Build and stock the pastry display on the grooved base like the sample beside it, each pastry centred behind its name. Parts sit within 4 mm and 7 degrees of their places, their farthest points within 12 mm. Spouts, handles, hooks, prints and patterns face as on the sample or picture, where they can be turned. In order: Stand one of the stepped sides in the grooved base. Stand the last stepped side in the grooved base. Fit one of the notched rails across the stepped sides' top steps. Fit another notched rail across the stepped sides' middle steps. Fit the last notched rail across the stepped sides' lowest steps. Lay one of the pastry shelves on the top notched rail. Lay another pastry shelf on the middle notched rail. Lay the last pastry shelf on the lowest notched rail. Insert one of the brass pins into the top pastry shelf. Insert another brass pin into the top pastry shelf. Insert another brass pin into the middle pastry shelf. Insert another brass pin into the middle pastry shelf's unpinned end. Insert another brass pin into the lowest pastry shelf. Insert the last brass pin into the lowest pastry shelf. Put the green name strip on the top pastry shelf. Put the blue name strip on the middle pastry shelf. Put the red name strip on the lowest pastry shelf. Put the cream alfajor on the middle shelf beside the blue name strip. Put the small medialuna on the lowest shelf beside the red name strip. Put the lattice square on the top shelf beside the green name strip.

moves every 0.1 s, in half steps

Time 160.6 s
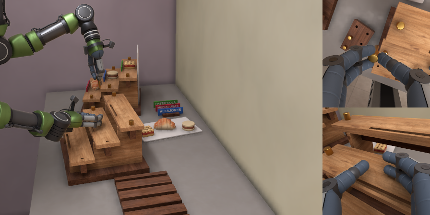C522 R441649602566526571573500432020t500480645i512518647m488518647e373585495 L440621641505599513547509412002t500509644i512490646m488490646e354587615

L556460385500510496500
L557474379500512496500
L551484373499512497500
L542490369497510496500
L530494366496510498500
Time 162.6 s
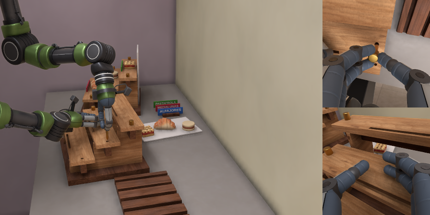C522 R441649602566526571573500432020t500480645i512518647m488518647e373585495 L456639563497599511530511405002t500509644i512490646m488490646e376587614

L497500501
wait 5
L496506500502502501500
L495512502
L496520500
L497524501502500501500
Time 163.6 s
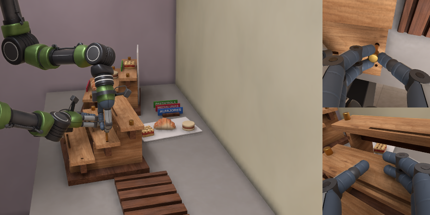C522 R441649602566526571573500432020t500480645i512518647m488518647e373585495 L456641563496599511529512405002t500509644i512490646m488490646e376587614

L497526501
L497528501
R497502501 L497528501
R497504501 L497528501
R497504501 L497528501
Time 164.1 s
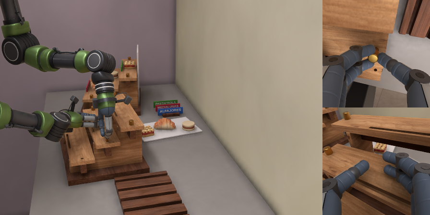C522 R441649602566526571573500432020t500480645i512518647m488518647e373585495 L456647563496599512529513405002t500509644i512490646m488490646e377587614

L497530501
L497532501
L497528501
L497520501
R500500500
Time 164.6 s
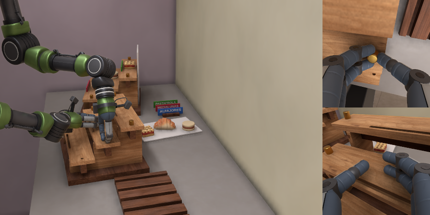C522 R441649602566526571573500432021t500480645i512518647m488518647e373585495 L456651563497599512529512405001t500508643i512490646m488490646e377587614

R500498500 L496508503
R503496499 L496498505
L496496505
R500496500
L496498503
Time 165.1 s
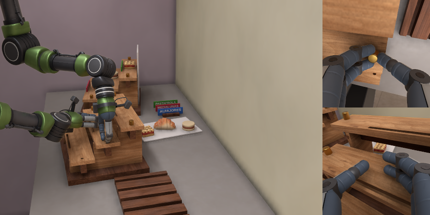C522 R441649601566526571573500432020t500480645i512518647m488518647e373585495 L456651563496599512529513405002t500509643i512490646m488490646e377587614

hold
hold
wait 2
Lm500516493
Lt500489494i500510495m500510495
Lt500502500i500499499m500498499
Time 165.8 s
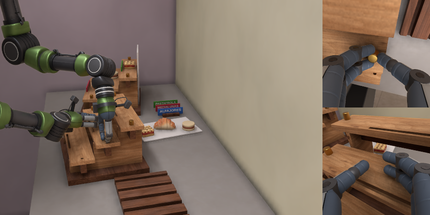C522 R441649602566526571573500432020t500480645i512518647m488518647e373585495 L456651563496599512529513405002t500509643i512489646m488490646e377587614

Lt500512502i500491500m500490500
Lt500513503i500490501m500489501
Lt500513502i500490501m500490501
Lt500507501i500495501m500496501
Lt500501500i500499500m500499500
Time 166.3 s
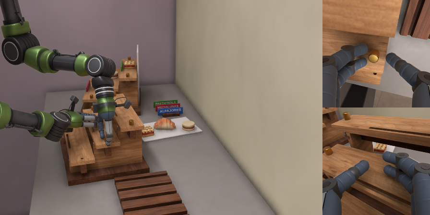C522 R441649602566526571573500432020t500480645i512518647m488518647e373585495 L456651563496599512529513405028t500523646i512478647m488479647e377587614

hold
Lt500498500m500501500
L498496499
L498494499
L500492500
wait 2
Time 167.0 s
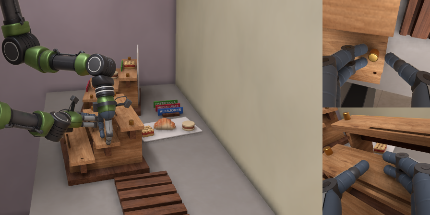C522 R441649602566526571573500432020t500480645i512518647m488518647e373585495 L456650563496599512529513405026t500522646i512479647m488479647e377587614

L497498501
hold
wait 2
R496484500 L498482499t500501500m500499500
R492468498 L499464497501502498500
R470456488503500499500 L495442502502508492500
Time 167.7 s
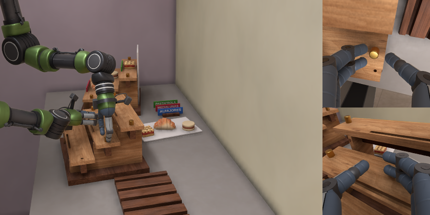C522 R440646601566526571573500432020t500480645i512518647m488518647e372585494 L456646563497599512529513405027t500522646i512479647m488479647e377587614

R448456479 L489432513504518487500
R424476474505500498500 L481432529508526479500
R414504476 L481438544510532476500
R417538478500500500500 L481446557511534472500
R432560480 L485450566514534471500
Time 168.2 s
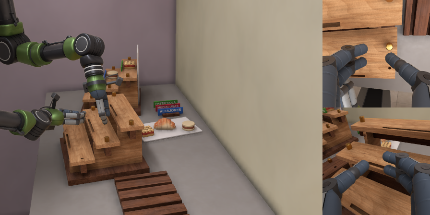C522 R425645596566524571573501432020t500480645i512518647m488518647e372582481 L453633571516597516511515402027t500523646i512479647m488479647e368588618

R453574486496500500500 L486454573518534473500
R474574494 L490456580521534475500
R488562501 L492460585525534477500
R495548502 L493466588526534479500
R497534501 L495472589527536482500
